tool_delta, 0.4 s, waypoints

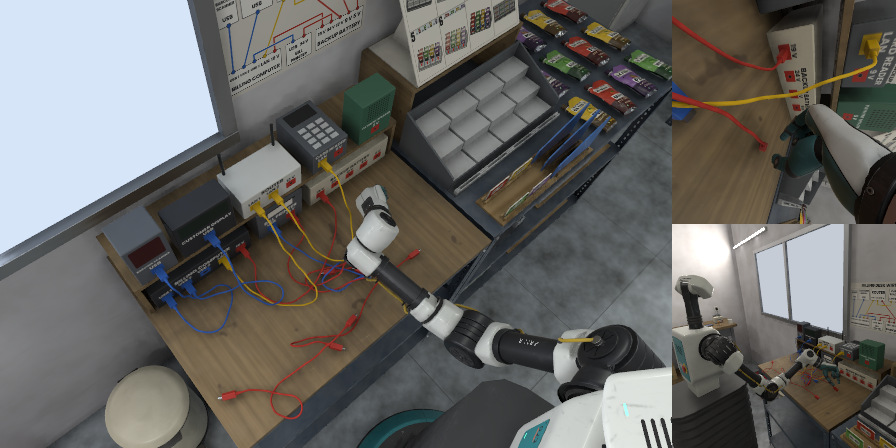R 171 1088 686, 55 74 39, -59 1 81, 13, tips 15 27 124, 15 67 125, 6 43 74, -10 40 66, -21 39 60. Base. Camera 1967, 4 86 51, 100 -5 0

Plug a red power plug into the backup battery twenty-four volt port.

R508496513485546475499t500500500i500500500m500500500r500500500l500500499 B500500500
